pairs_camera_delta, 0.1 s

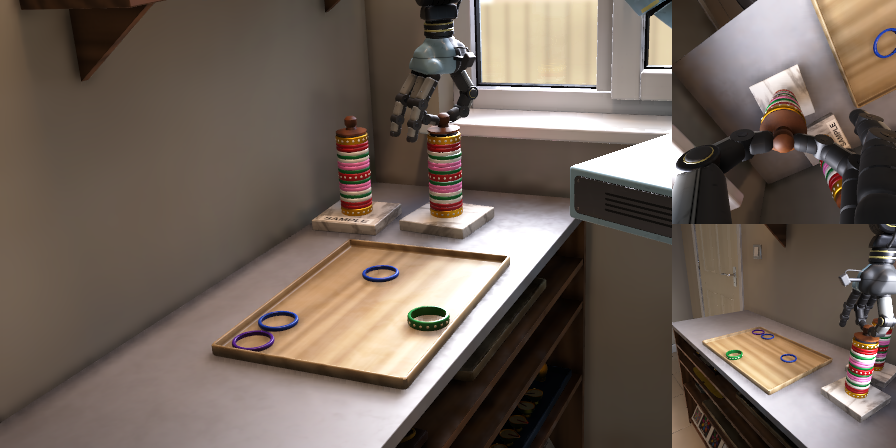R 219 -209 1914, 8 94 33, -87 22 -43, 20, tips 0 -23 157, 30 94 176, 0 20 160, -30 95 176. Camera 671, -8 -94 -33

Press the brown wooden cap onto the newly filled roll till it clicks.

position x=+0 y=+1 z=+0 rotation rx=+0.1 ry=+0.0 rz=+0.0 grip=-15 thumb thumb_x=+0 thumb_y=+8 thumb_z=-3 index index_x=+0 index_y=+0 index_z=+0 middle middle_x=+0 middle_y=-13 middle_z=-6 ring ring_x=+0 ring_y=+0 ring_z=+0
